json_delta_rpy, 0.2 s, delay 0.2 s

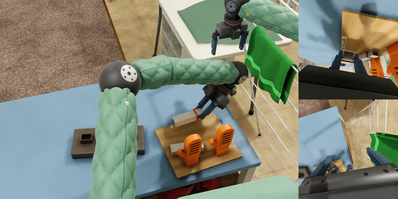R 852 -372 219, 0 0 -100, 0 -100 0, 110. L 681 -203 67, -11 65 -75, -99 -7 9, 33. Camera -79 183 1010, 68 -16 -72, -25 -97 -2

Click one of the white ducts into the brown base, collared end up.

{"right": {"position": {"x": -0.5, "y": -0.7, "z": 0.2}}, "left": {"position": {"x": 0.8, "y": 42.0, "z": 22.3}, "rotation": {"roll": -5.6, "pitch": 8.7, "yaw": -6.7}, "grip": 0.19}}
